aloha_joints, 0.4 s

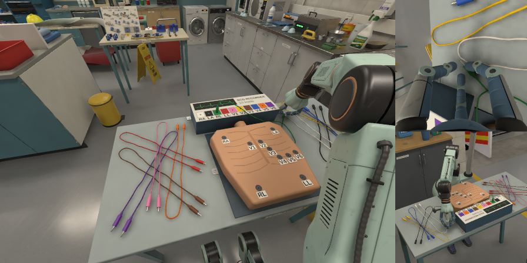R joints 36 25 77 17 43 161, 554 -364 32, 38 -18 -91, -82 39 -42, 19, tips 0 -18 146, 15 9 146, -15 9 146. Torso joints 86. Base. Head -13 46. Camera 80 192 484, 68 -16 -72, -22 -97 0
[0.636, 0.439, 1.349, 0.297, 0.758, 2.811, 0.14, 0.000, -0.018, 0.146, 0.015, 0.009, 0.146, -0.015, 0.009, 0.146, 0.086, 0.000, 0.000, 0.000, -0.225, 0.799]

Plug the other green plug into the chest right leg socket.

[0.629, 0.458, 1.373, 0.297, 0.712, 2.816, 0.14, 0.000, -0.018, 0.146, 0.016, 0.009, 0.146, -0.015, 0.009, 0.146, 0.086, 0.000, 0.000, 0.000, -0.223, 0.799]
